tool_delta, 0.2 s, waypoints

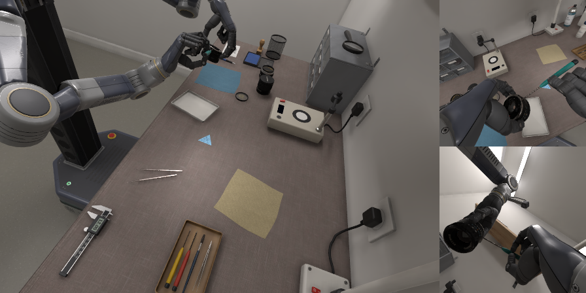R 29 334 639, 100 -1 3, -2 -93 37, 0, tips 18 35 107, 19 54 109, 7 45 64, -10 43 57, -22 42 52. L 38 376 735, -33 91 -27, -92 -25 30, 56, tips 16 -13 125, 24 -83 125, 6 -84 125, -10 -43 55, -22 -42 51. Camera 596, 12 75 65, 99 -16 0

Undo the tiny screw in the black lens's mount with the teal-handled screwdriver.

R500502500481499496500t500505498i500496498m500500500l500500500 L500500499500500500485t502478497i499510499m500511498r500500500l500500500
